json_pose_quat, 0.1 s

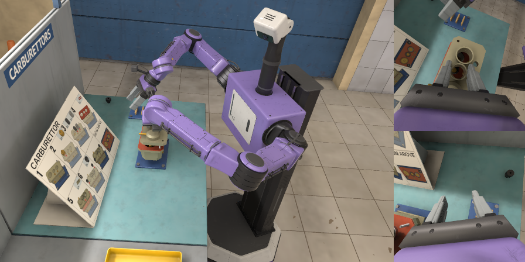R 523 -261 116, 64 -2 -77, -3 -100 0, 60. L 485 -32 168, -12 -63 -77, -98 18 0, 38. Base. Camera 737 890 929, -33 -70 -64, -93 36 8
{"right": {"position": [0.523, -0.261, 0.116], "rotation": [0.007, 0.940, -0.012, 0.341], "gripper": 0.060}, "left": {"position": [0.485, -0.032, 0.168], "rotation": [0.263, 0.602, -0.722, 0.217], "gripper": 0.038}, "base": [0.000, 0.000, 0.000]}

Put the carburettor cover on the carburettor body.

{"right": {"position": [0.522, -0.260, 0.116], "rotation": [0.007, 0.940, -0.012, 0.342]}, "left": {"position": [0.492, -0.044, 0.161], "rotation": [0.263, 0.603, -0.721, 0.217], "gripper": 0.026}, "base": [0.000, 0.000, 0.001]}
